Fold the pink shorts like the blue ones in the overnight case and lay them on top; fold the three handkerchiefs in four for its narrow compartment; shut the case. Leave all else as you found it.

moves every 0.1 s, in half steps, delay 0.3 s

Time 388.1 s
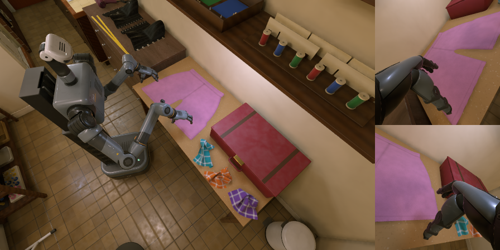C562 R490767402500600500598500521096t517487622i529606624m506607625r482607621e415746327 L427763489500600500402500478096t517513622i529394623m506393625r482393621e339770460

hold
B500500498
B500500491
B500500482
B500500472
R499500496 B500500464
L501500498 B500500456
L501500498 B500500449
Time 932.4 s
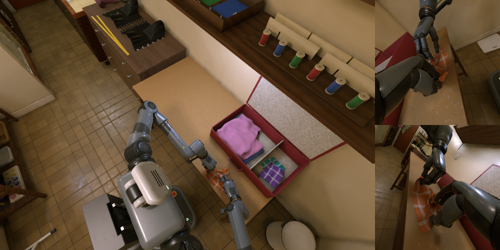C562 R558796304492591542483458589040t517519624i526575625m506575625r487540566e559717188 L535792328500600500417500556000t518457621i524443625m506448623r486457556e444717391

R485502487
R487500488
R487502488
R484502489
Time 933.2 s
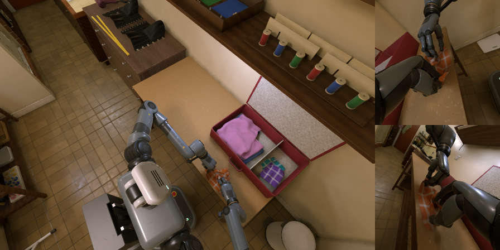C562 R554797300492591542483458589040t517519624i526575625m506575625r487540566e558715185 L535792328500600500417500556000t518457621i524443625m506448623r486457556e444717391

R485502487t500498500
R484502489
R484502489t501497500
R488502490t501496500
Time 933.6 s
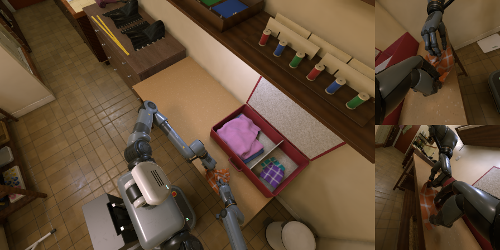C562 R551797298492591542483458589038t516520624i526575625m506575625r487540566e558712184 L535792329500600500417500556000t518457621i524443625m506448623r486457556e444717391

hold
Rt501495500
hold
hold
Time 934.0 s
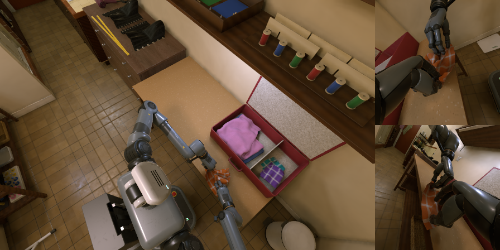C562 R548797295492591542483458589038t516521623i526575625m506575625r487540566e559709184 L535792329500600500417500556000t518457621i524443625m506448623r486457556e444717391

Rt501495501
hold
R498502499
R495502496
R493502496
R493502496t500495501
R495502496
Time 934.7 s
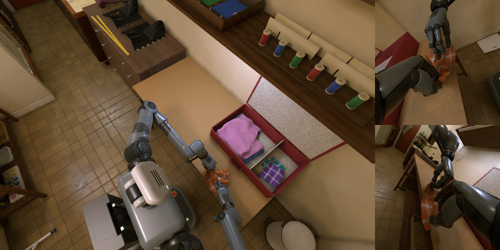C562 R548797295492591542483458589040t517519623i526575625m506575625r487540566e559708185 L535792329500600500417500556000t518457621i524443625m506448623r486457556e444717391

hold
hold
hold
hold
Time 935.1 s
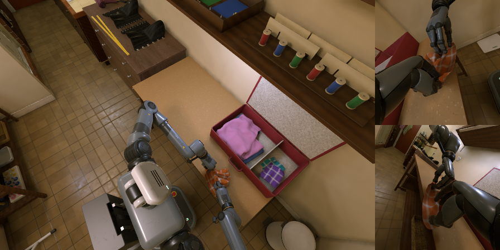C562 R547797294492591542483458589041t517518624i526575625m506575625r487540566e560707185 L535792328500600500417500556000t518457621i524443625m506448623r486457556e444717391

hold
Rt500497500
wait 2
R502488499506504502500t500499500i500498500m500498500e472524469
R504476493512508503500t500503499i500497499m500498499e456528452
R499482483516512503500t500510499i500494499m500496499r500500498
R489494480520512502500t501516497i499493498m500494498r500500497
R488504476521512500500t500500501i500500501m500500501r500500501
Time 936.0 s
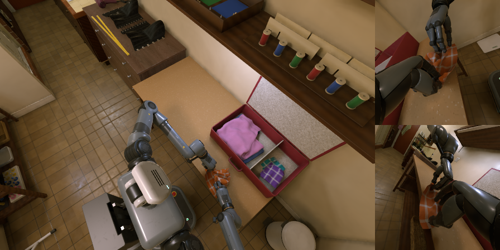C562 R547795294492590544485456588041t517517624i526574625m506574625r487540567e558709182 L535793329500600500417500556000t518457621i524443625m506448623r486457556e444717391

R488504476521512500500t500495501i500504501m500502501r500500502
R488504476520514502500
R489504474520514502500
R487506473520512502500
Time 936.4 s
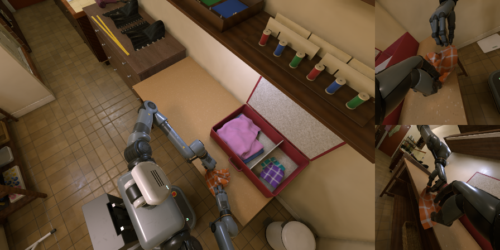C562 R545794290496582557493443582028t517526623i526570625m506571624r487540566e552710176 L535793329500600500417500556000t518457621i524443625m506448623r486457556e444717391

R488506478520512502500
R494514486521512500500
R499524489521512498500
R500528492521510498500
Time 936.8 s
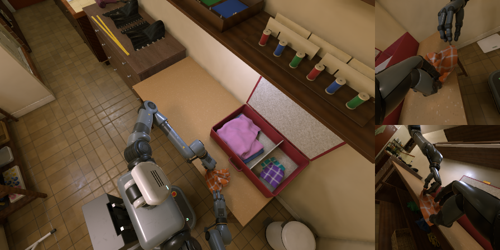C562 R543794284501573569501431573035t517521624i526573625m506573625r487540567e549711173 L535792328500600500417500556000t518457621i524443625m506448623r486457556e444717391

R500528492523510498500
R500526492524510497500
R499524496521510498500
R504518507513506500500
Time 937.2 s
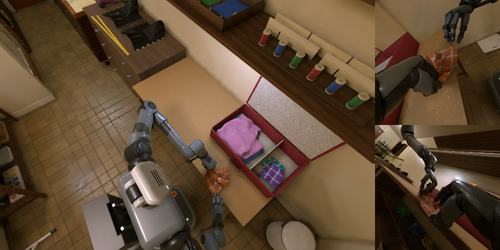C562 R543799282508560579506420560036t517521624i526573625m506573625r487540567e546719174 L535792328500600500417500556000t518457621i524443625m506448623r486457556e444717391

R511508520e508516517
R516504523
R516500523
R508488515
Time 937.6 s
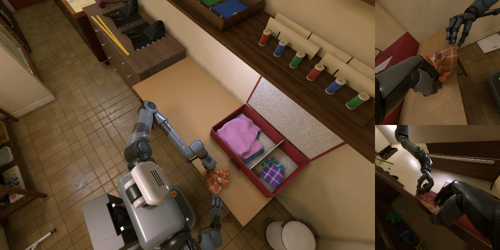C562 R543803283513549586508413549036t517521624i526573625m506573625r487540567e544729177 L535792328500600500417500556000t518457621i524443625m506448623r486457556e444717391

R500476506
R499482502
R500494500
hold
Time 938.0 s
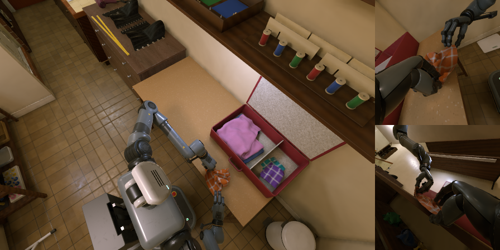C562 R546801287513550586508413549036t517521624i526573625m506573625r487540567e546730179 L535793329500600500417500556000t518457621i524443625m506448623r486457556e444717391

hold
R500498500t500504500i500496500m500497500
R502498501t500506500i499494500m500495500
Rt500506500i499494500m500495500
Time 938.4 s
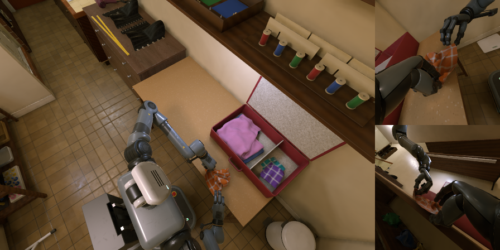C562 R546800287513550586508413549036t517521624i526573625m506573625r487540567e546729178 L535793329500600500417500556000t518457621i524443625m506448623r486457556e444717391

Rt500505500i499494500m500495500
Rt500504500i499494500m500495500
Rt500504500i499494500m500495500
Rt500504500i499493500m500495500
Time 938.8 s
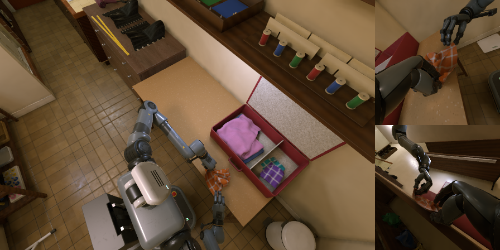C562 R546799287513550586508413549024t517527624i525567625m506568625r487540567e546729178 L535792328500600500417500556000t518457621i524443625m506448623r486457556e444717391

Rt500505500i499493500m500495500
Rt500505500i499493500m500495500
Rt500505500i499493499m500495500
Rt500505500i499493499m500494500
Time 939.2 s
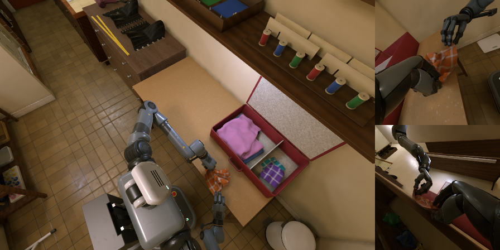C562 R546799287513550586508413549012t517531624i525559625m506561625r487540567e546729178 L535792328500600500417500556000t518457621i524443625m506448623r486457556e444717391

Rt500505500i499494499m500494500
Rt500505500m500494500
Rt500507500m500494500
Rt500508499
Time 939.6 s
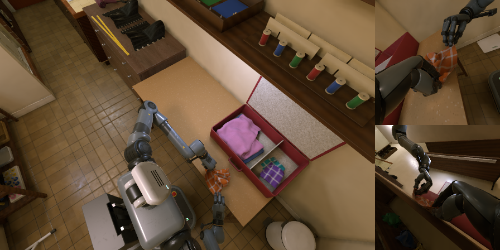C562 R546799287513550586508413549000t517537624i524552625m506555625r487540567e546729178 L535792328500600500417500556000t518457621i524443625m506448623r486457556e444717391

Rt501510497i500494498m500496498
Rt502522492i499488495m500490494r500500497
hold
Rr500500497
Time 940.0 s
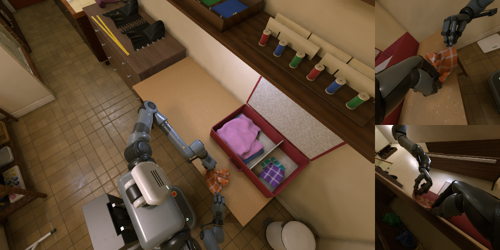C562 R546799287513550586508413549000t516538625i524552625m506550626r487540567e546729178 L535792328500600500417500556000t518457621i524443625m506448623r486457556e444717391

R502496501t503524490i499487494m500489494r500500497 L500498500
R504482501498502499500t503520492i499489495m500491495r500500497 L496486499500498500500
R508468502496502501500r500500497 L493474496499496498500
R508460500494500500500r500500497 L491470495499494498500
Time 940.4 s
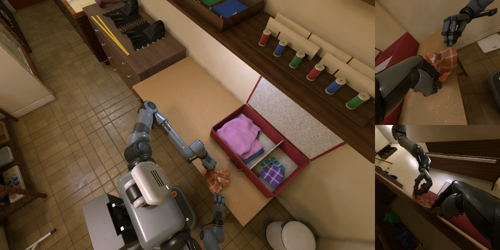C562 R546799287513550586508413549000t516540625i524551625m506549625r487540563e546729178 L535792328500600500417500556000t518457621i524443625m506448623r486457556e444717391

R508460500t503520493 L490470497499494498500
R510460501496500499500r500501497 L490468497499494498500
R510460501496500501500 L491470495499494498500
R510458495496500501500 L497468489499494498500
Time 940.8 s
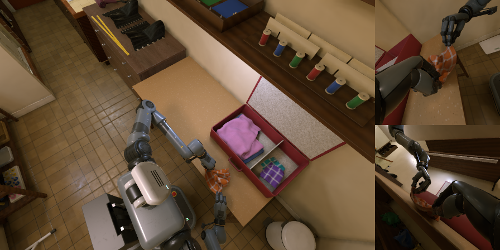C562 R548792287514553584508415552000t516540624i524551625m506549625r487540559e546724176 L534787328502600499415502553000t518457621i524443625m506448623r486457556e441716391

R508460486496502501500r500501499 L501466484499494498500
R509460484496502501500i499488496e501450488 L503464482499496498500
R509462484496502501500r500501499 L503464482499496498500
R507470490 L502474486499496498500
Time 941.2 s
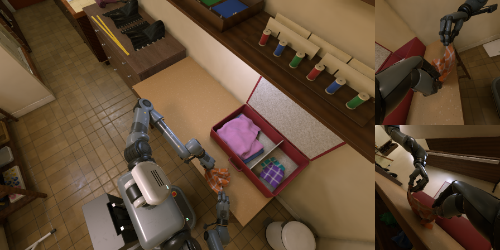C562 R550784287514555582509417555000t516540624i524551625m506549625r487541557e547715173 L532780326504600498413504549000t518457621i524443625m506448623r486457556e438713392

R504480493 L501484490
R502486494500500500500 L503488490e511486505
R502486494 L506488485499500498500e536442513
R504486495498500501500 L505488489499498498500e550402515
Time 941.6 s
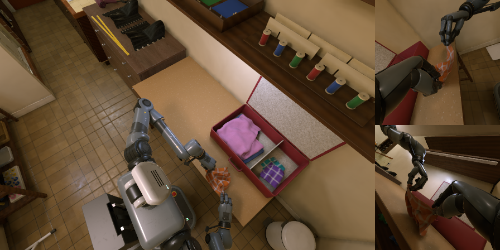C562 R552776283515558580510418557000t516540625i524550625m506549625r486543556e546706170 L533773323506600497412507546000t518457621i524443625m506448623r486457556e438713392

R506484493e498488499 L500484500498496499500e548386508
R505478491498502501500 L498478499498494499500e544384498
R505470489496502501500 L500472492498494499500e545398490
R505472489e484468489 L501474490498496499500e537420486
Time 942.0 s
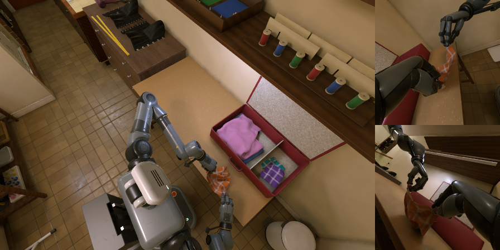C562 R553773282514559580510419558000t516540625i524550625m506549625r486543556e546702169 L534771320508600497411508546000t518457621i524443625m506448623r486457556e445702394

R505480491e476488483 L500482492e527446485
R504484493500502500500e473498480 L500486494500498500500e518462489
R499486498500500500500e467508478 L500486494e516468488
R496486499e458520473 L502486494498498499500e517470486
